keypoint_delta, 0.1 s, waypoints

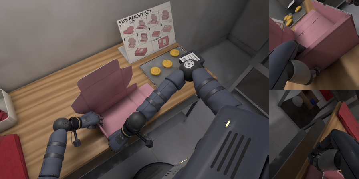R -79 846 207, -10 99 13, -75 1 -66, 0, tips 14 42 124, 21 50 126, 4 49 124, -13 51 122, -28 53 110. L -207 900 332, 14 99 10, -82 17 -54, 3, tips 16 -41 122, 22 -60 125, 4 -59 124, -13 -58 121, -27 -60 109. Base. Camera 1728, 0 84 54, 100 0 0

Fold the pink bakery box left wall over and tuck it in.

R506532496493499507492499507t501503499i500499499m499500500r500500500l500500500 L500506501504499500497500496t499482492i498515494m500506497r501504498l500500500 B500500500
